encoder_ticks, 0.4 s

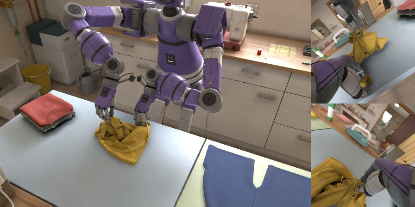R joints 127 34 -126 120 -133 61 -78, 483 -88 115, 1 0 -100, 100 2 1, 0, tips 20 37 125, 21 54 127, 5 49 125, -12 47 122. L joints 66 23 -92 127 5 -105 94, 339 -13 16, 6 0 -100, -100 -2 -6, 31, tips 15 -24 124, 21 -70 125, 4 -70 125, -12 -71 121. Torso joints 480. Base. Camera 1155 478 850, -71 -36 -61, -45 89 0
3488,2433,612,3411,530,2746,1164,0,20,37,125,21,54,127,5,49,125,-12,47,122,2794,2306,998,3494,2103,854,3118,31,15,-24,124,21,-70,125,4,-70,125,-12,-71,121,480,0,0,2048

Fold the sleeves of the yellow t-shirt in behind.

3488,2433,612,3411,531,2745,1163,0,20,76,104,19,28,114,5,40,119,-12,47,122,2792,2308,997,3493,2101,856,3119,24,15,-28,124,21,-65,125,4,-65,125,-12,-66,121,480,0,0,2048
